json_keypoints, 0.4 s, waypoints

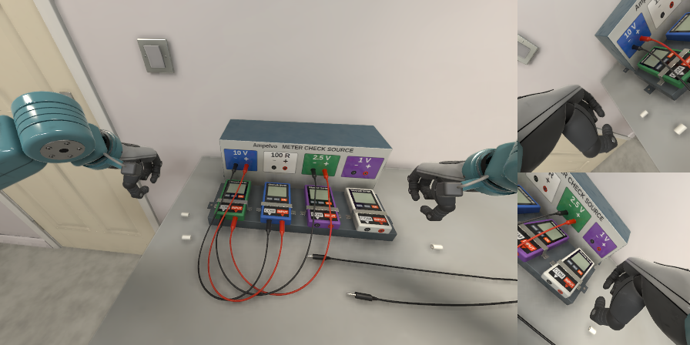R 506 -291 114, 0 -9 -100, 100 -1 0, 10, tips 18 29 106, 18 65 107, 7 44 74. L 506 293 113, 0 9 -100, -100 0 0, 9, tips 18 -29 107, 18 -64 108, 7 -43 74. Base. Head 6 38. Camera 194 11 421, 79 8 -61, 10 -99 0
{"right": {"points": [506.5, -280.3, 233.9, 491.5, -291.1, 114.4, 521.3, -291.4, 114.4], "thumb": [17.9, 29.5, 105.9], "index": [17.7, 64.8, 107.5], "middle": [6.6, 43.9, 73.9]}, "left": {"points": [506.8, 282.7, 233.0, 491.8, 293.1, 113.5, 521.1, 293.0, 113.4], "thumb": [17.6, -29.5, 106.5], "index": [17.7, -64.1, 108.1], "middle": [6.6, -43.4, 74.4]}, "base": [0.0, 0.0, 0.000], "head": [0.100, 0.659]}

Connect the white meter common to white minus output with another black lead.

{"right": {"points": [505.9, -282.1, 233.5, 490.9, -292.7, 114.0, 521.0, -293.0, 114.0], "thumb": [17.9, 29.3, 106.0], "index": [17.7, 64.9, 107.4], "middle": [6.6, 43.9, 74.0]}, "left": {"points": [506.3, 280.7, 233.8, 491.4, 291.4, 114.3, 520.7, 291.3, 114.3], "thumb": [17.7, -29.3, 106.5], "index": [17.4, -64.4, 108.0], "middle": [6.6, -43.5, 74.5]}, "base": [-21.8, -59.6, 0.000]}
